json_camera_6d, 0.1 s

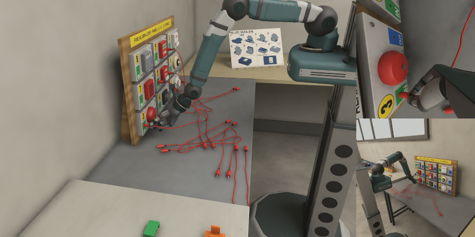R -114 31 1207, -91 38 -16, 16 68 71, 0, tips 14 38 123, 16 55 125, 6 44 70. Base. Camera 1442, -4 -89 -45
{"arm": {"position": [-0.114, 0.031, 1.207], "rotation": [-0.382, -0.625, 0.681, 0.162, 0.680, 0.715], "gripper": 0.000, "thumb": [0.014, 0.038, 0.123], "index": [0.016, 0.055, 0.125], "middle": [0.006, 0.044, 0.070]}, "base": [0.000, 0.000, 0.000]}

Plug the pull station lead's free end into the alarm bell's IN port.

{"arm": {"position": [-0.125, 0.028, 1.208], "rotation": [-0.380, -0.631, 0.676, 0.156, 0.677, 0.719], "gripper": 0.000, "thumb": [0.017, 0.051, 0.118], "index": [0.019, 0.040, 0.119], "middle": [0.006, 0.044, 0.067]}, "base": [0.000, 0.000, 0.000]}
